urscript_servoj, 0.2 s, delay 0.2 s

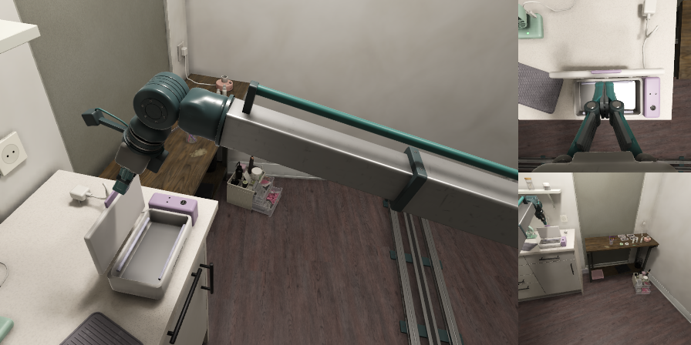R joints -2 100 268 275 0 -73 0, 1140 30 1138, 46 2 -89, 3 -100 0, 0. Torso joints 669. Base. Camera 817 466 1598, 10 -77 -64, -98 -19 8
servoj([-0.0267, 1.7520, 0.268, 0.275, 0.0045, -1.2735, -0.0043])
rq_move(255)
set_torso([0.669])
set_base([0.000, 0.000, 0.0000])

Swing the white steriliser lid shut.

servoj([-0.0245, 1.7164, 0.288, 0.295, 0.0049, -1.2119, -0.0071])
